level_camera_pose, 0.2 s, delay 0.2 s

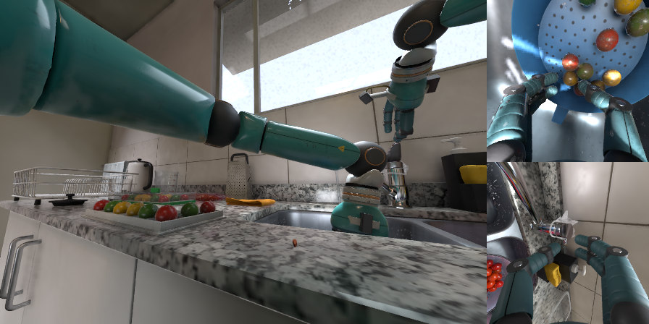R 401 -145 409, 40 57 72, 28 -82 49, 21, tips 0 -20 145, 12 19 147, -12 19 147. L 196 176 322, -18 98 2, 94 18 -29, 31, tips 0 25 146, 12 -23 146, -12 -24 147. Base. Head 29 -9. Camera 228, 0 -15 99, 100 0 0
R600464352540557572528418549021t500500500i500500500m500500500 L549544330482598502594518471031t500500500i500500500m500500500 B500500500 E500500

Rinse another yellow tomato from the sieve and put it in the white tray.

R600464352540557572528418549022 L549550331482598502594517471023t500495500i500504500m500505500
